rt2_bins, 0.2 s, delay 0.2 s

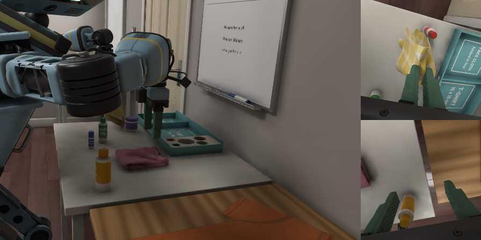R 397 -318 981, 0 1 -100, 0 -100 -1, 70. L 423 386 985, 19 -1 -98, 98 3 19, 8. Base. Camera 127 -1138 1248, 38 89 -26, 92 -38 7

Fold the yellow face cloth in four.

0 128 128 128 128 128 128 94 143 126 131 129 125 128 243 128 128 128
